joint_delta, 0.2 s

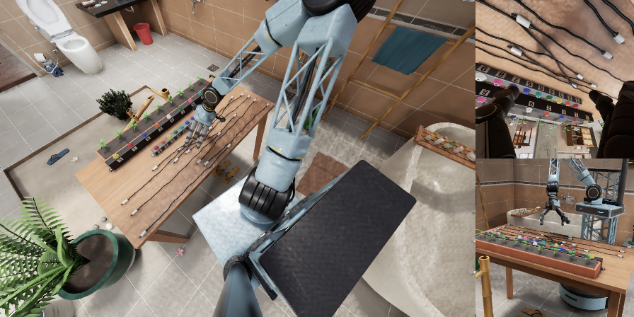R joints 66 38 62 134 -45 15 -104, 592 -27 138, 33 31 -89, -67 74 1, 135, tips 0 -81 176, 30 122 159, 0 78 178, -30 122 159. Torso joints 496. Base. Camera -8 161 830, 39 -30 -87, -61 -79 0

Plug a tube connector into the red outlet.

R428503420508465428522501t500499500i500502498m500500500r500502498 B500500500
